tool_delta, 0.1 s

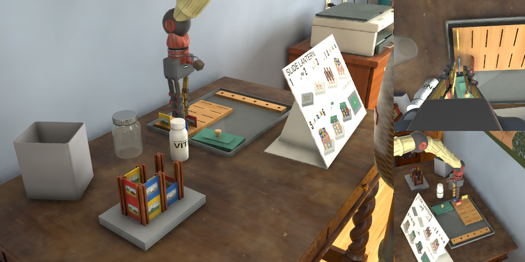R -65 542 1214, 0 100 -1, 63 1 78, 20. Base. Camera 629, -1 45 89, 100 3 0

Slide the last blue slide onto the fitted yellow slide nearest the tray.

R501499511 B500500500
